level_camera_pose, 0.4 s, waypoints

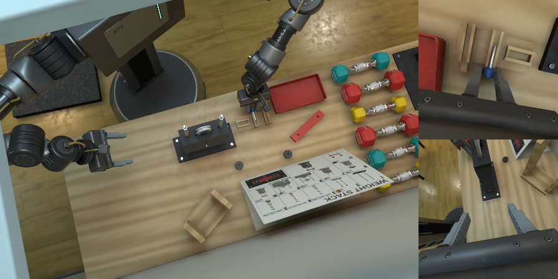R -251 1025 162, 62 77 18, 28 0 -96, 72. L 172 1285 365, 7 97 -23, -96 0 -27, 26. Base. Camera 1311, 0 98 18, 100 0 0
R437756291562577518528500404072 L543821341507597477404500473026 B500500500

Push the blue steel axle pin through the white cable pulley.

R437756290 L543819342507597477404500473000
